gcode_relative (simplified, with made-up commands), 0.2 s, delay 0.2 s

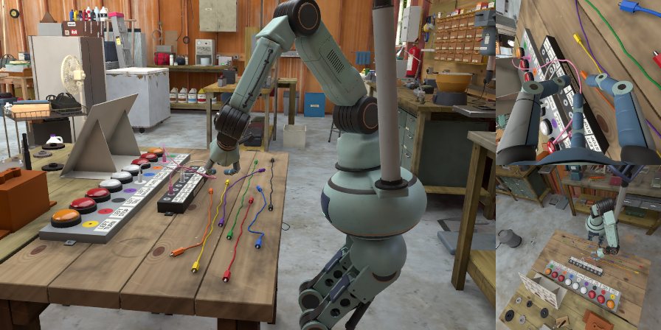R 398 123 100, 24 -68 -69, -14 68 -72, 28, tips 0 -22 147, 19 11 146, -19 11 146. Base. Camera 200 1369 464, 9 -96 -27, -100 -9 1

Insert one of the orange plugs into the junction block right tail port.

G91 G1 X-1.7 Y2.5 Z-5.5 A-0.8 B0.4 C-0.1 S27.7
